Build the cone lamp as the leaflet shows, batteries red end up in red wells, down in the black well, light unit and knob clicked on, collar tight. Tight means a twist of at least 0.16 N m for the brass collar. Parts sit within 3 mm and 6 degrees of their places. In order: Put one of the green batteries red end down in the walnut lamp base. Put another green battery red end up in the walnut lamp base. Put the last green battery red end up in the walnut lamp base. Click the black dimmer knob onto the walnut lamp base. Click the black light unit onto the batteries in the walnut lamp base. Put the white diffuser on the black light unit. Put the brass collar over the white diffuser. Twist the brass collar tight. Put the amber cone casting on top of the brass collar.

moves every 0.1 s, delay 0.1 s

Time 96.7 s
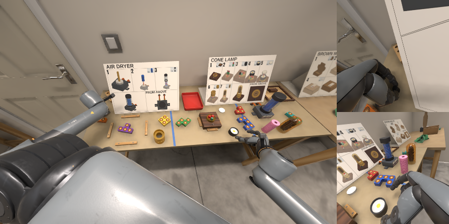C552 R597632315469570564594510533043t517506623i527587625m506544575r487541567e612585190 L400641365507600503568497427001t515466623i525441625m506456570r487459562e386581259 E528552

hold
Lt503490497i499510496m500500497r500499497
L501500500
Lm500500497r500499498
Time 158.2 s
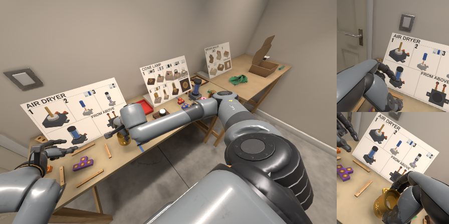C545 R448611329485598489437499577050t516512624i526579625m506579625r487541558e560571334 L397606308522569569595500469029t516485623i526423625m506456574r487460566e412612184 E467545

R522483540492513511500r500501499
R525486543493513510500
R528490544495512507500
R531493545498510503500
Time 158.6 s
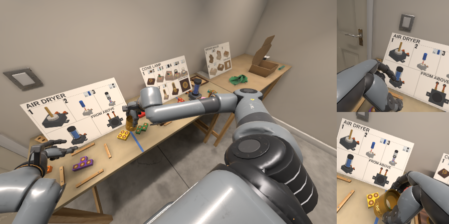C545 R457605347469594483452500588050t516512624i526579625m506579625r487542557e576565329 L397606308522569569595500469029t516485623i526423625m506456574r487460566e412611184 E467545

R532497543500509499500e522479491
R533500541502507496500e518478492
R535502539504504492500
R536504537506502488500
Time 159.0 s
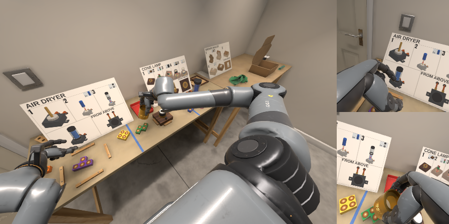C545 R472606365473596488461501592050t516512624i526579625m506579625r487542557e584557326 L397606308522569569595500469029t516485623i526423625m506456574r487460566e412611184 E467545

R535506534507500485500
R534508531507498484500
R529511526506498486500
R521512519505499489500t504527495m500486496r500501499
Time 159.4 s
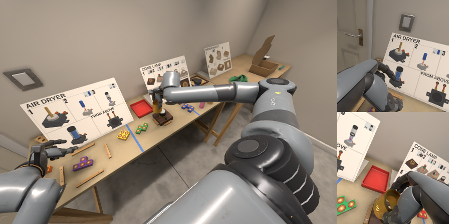C545 R487610379494600497460500592050t516512624i526579625m506579625r487542557e585554325 L397606308522569569595500469029t516485623i526423625m506456574r487460566e412611184 E467545

R512513511503499493500
R505511504
R502506500
hold
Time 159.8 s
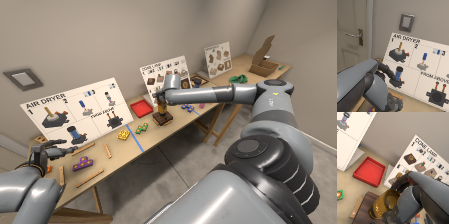C545 R490615382500600499459501591050t517512624i526579625m506579625r486543556e585555325 L397606308522569569595500469029t516485623i526423625m506456574r487460566e412611184 E467545

hold
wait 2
R499499500
R499500501
R499502503
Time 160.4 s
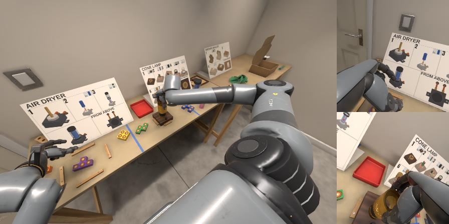C545 R490615382500600500459500591050t517512624i526579625m506579625r486543556e585556325 L397606308522569569595500469029t516485623i526423625m506456574r487460566e412612184 E467545

R499503502499500501500
R499504500
R500504500
R500505500t501528495
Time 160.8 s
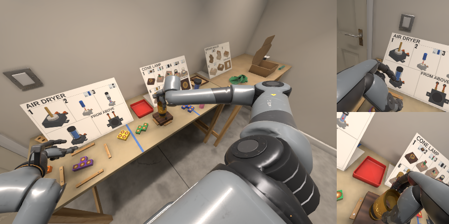C545 R490617383499600499459501591050t517512624i526579625m506579625r486543556e584557325 L397606308522569569595500469029t516485623i526423625m506456574r487460566e412612184 E467545

R500504500
R500504499
R500504499
R500504499
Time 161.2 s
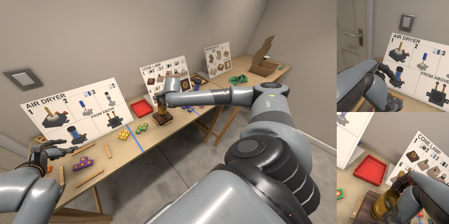C545 R490620383499600499459501591050t516512624i526579625m506579625r486543556e584558325 L397606308522569569595500469029t516485623i526423625m506456574r487460566e412612184 E467545

R500504500
R500505500
R500505499
R500504499
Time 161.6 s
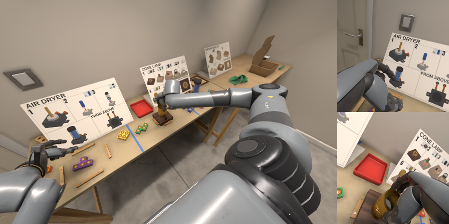C545 R490622383499600499459501591050t516512624i526579625m506579625r486543556e584559325 L397606308522569569595500469029t516485623i526423625m506456574r487460566e412612184 E467545

R500504500
R500505500
R500505500
R501504500
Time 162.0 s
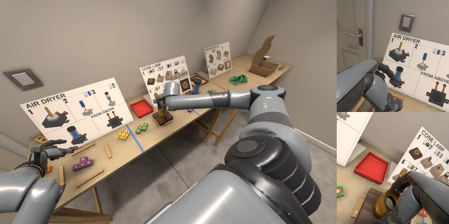C545 R490624383499600499459501591050t516512624i526579625m506579625r486543556e583561325 L397606308522569569595500469029t516485623i526423625m506456574r487460566e412611184 E467545

R500499500
R501499500
R500499500
hold
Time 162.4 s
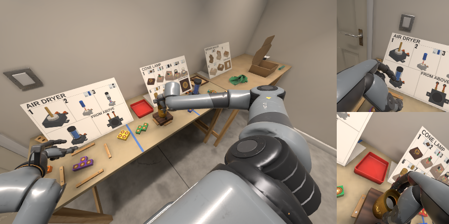C545 R490624383499600498459501591050t516512624i526579625m506579625r486543556e584561325 L397606308522569569595500469029t516485623i526423625m506456574r487460566e412612184 E467545

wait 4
Rt503528495
R500500499
hold
R500500498
R501500498
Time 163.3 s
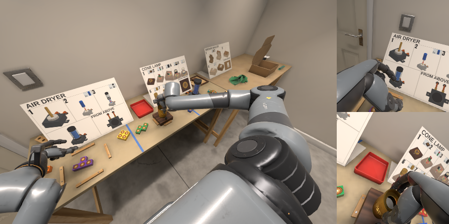C545 R490624383499600499459501591050t516512624i526579625m506579625r486543556e584561325 L397606308522569569595500469029t516485623i526423625m506456574r487460566e412612184 E467545

R502500499
R502498501
R501499501
R500499501
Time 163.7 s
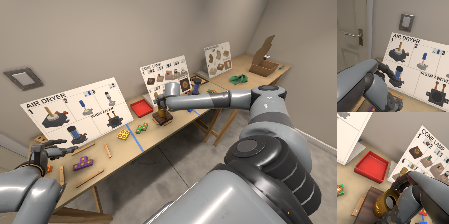C545 R490625383499600499459501591050t516512624i526579625m506579625r486543556e584561325 L397606308522569569595500469029t516485623i526423625m506456574r487460566e412612184 E467545

R499499501
R499499501
R499500501
R498500500
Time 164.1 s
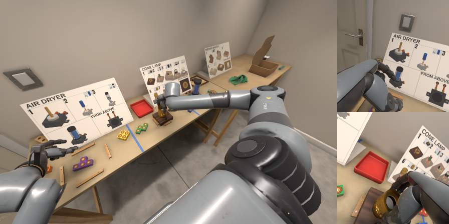C545 R490625383499600498459501591050t516512624i526579625m506579625r486543556e583561325 L397606308522569569595500469029t516485623i526423625m506456574r487460566e412612184 E467545

R499499499
R500499499
hold
hold
hold
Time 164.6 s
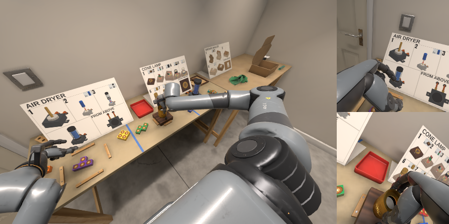C545 R490625383499600499459501591050t516512624i526579625m506579625r486543556e584561325 L397606308522569569595500469029t516485623i526423625m506456574r487460566e412612184 E467545

R501500500
R501502500
R500503500
R500503500
R500502500
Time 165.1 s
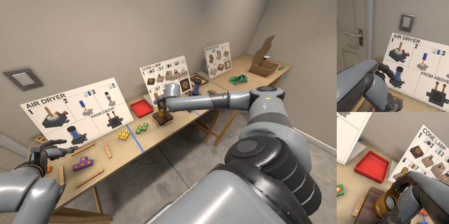C545 R490626383499600498459501591050t517512624i526579625m506579625r486543556e583562325 L397606308522569569595500469029t516485623i526423625m506456574r487460566e412612184 E467545

R500498500
hold
hold
hold
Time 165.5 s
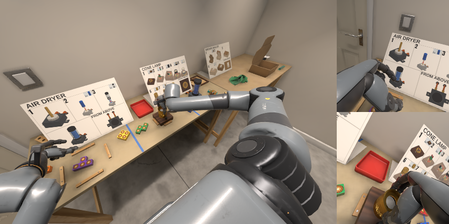C545 R490626383499600499459501591050t517512624i526579625m506579625r486543556e584562325 L397606308522569569595500469029t516485623i526423625m506456574r487460566e412611184 E467545

hold
hold
R501499501501507500500
R501499501501515500500
R501500501500524500500
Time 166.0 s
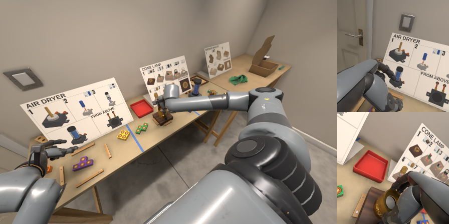C545 R490626383499600499469500595050t517512624i526579625m506579625r486543556e582563326 L397606308522569569595500469029t516485623i526423625m506456574r487460566e412612184 E467545

R501500501500531500500
R501500500500536500500
R501500500500537500500
R501500500500538499500e469516510
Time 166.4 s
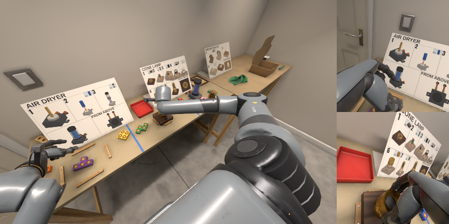C545 R490626383498600499518501598050t517512624i526579625m506579624r486543556e574572329 L397606308522569569595500469029t516485623i526423625m506456574r487460566e412612184 E467545

R501500500500538499500
R501500499500537500500
R501500499500534500500
R501500499500521499500
